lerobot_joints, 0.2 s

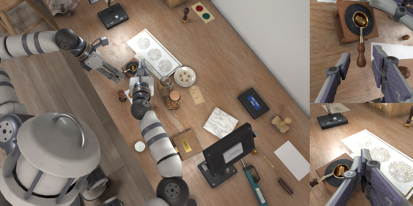R joints 113 -8 80 76 39 28 59, 488 289 832, 45 78 -44, 87 -50 0, 0. L joints 136 97 73 123 104 61 29, 388 319 819, 42 -43 -80, -1 -88 47, 38. Torso joints 365. Camera 291 -118 1707, 17 27 -95, 85 -53 0
{"right_j1.pos": 112.6, "right_j2.pos": -8.3, "right_j3.pos": 80.2, "right_j4.pos": 75.9, "right_j5.pos": 38.9, "right_j6.pos": 28.2, "right_j7.pos": 59.2, "right_grip.pos": 0, "left_j1.pos": 135.9, "left_j2.pos": 97.5, "left_j3.pos": 73.0, "left_j4.pos": 123.2, "left_j5.pos": 103.8, "left_j6.pos": 60.7, "left_j7.pos": 28.8, "left_grip.pos": 31, "t1.pos": 365.0}

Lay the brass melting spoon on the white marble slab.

{"right_j1.pos": 112.7, "right_j2.pos": -9.0, "right_j3.pos": 79.2, "right_j4.pos": 74.8, "right_j5.pos": 40.7, "right_j6.pos": 27.8, "right_j7.pos": 58.5, "right_grip.pos": 0, "left_j1.pos": 136.0, "left_j2.pos": 97.3, "left_j3.pos": 73.0, "left_j4.pos": 122.9, "left_j5.pos": 103.9, "left_j6.pos": 60.7, "left_j7.pos": 28.7, "left_grip.pos": 0, "t1.pos": 364.4}
